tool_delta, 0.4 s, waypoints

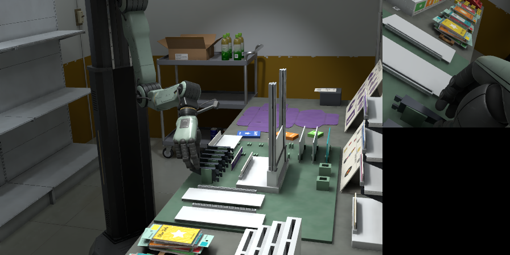R -16 621 1570, 13 99 -4, -31 0 -95, 14, tips 19 40 149, 31 73 150, 9 72 150, -13 48 79. Base. Camera 705, -1 30 95, 100 5 0

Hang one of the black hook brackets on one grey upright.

R497500520500500501494t500504500i500496500m500496500r500500500 B500500501
